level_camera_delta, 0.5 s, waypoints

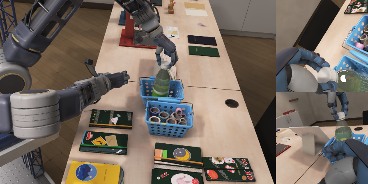R -52 671 976, -18 41 89, 98 0 20, 81, tips 13 -11 103, 18 90 104, 3 90 105, -11 90 102. L 146 632 1014, 0 100 0, -97 0 25, 24, tips 14 -24 104, 21 -60 105, 6 -62 105, -8 -36 47. Camera 839, 4 61 79, 100 -7 0

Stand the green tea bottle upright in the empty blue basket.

Rt500499500i500500500m500501500r500500500 L500500500500500500505t500503500i500496500m500497500r500500500
